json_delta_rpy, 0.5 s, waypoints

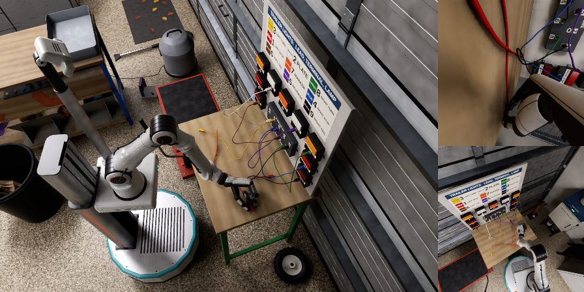R 664 -109 18, 34 -80 -49, 92 39 0, 6, tips 21 46 177, 22 86 179, 9 62 106, -14 57 94, -30 55 85. Base. Camera 557 -707 1564, -2 53 -85, 100 -5 -5

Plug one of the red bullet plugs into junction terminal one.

{"arm": {"position": {"x": -0.3, "y": 0.0, "z": -1.9}, "grip": 0.00, "thumb": {"thumb_x": 1.3, "thumb_y": 15.3, "thumb_z": -3.6}, "index": {"index_x": 2.5, "index_y": -16.8, "index_z": -4.4}, "middle": {"middle_x": -0.1, "middle_y": -0.5, "middle_z": -3.5}, "ring": {"ring_x": 0.0, "ring_y": 0.0, "ring_z": -2.5}, "little": {"little_x": 0.0, "little_y": 0.0, "little_z": -2.5}}, "base": {"forward": 0.1, "left": 0.0, "turn_left": 0.0}}
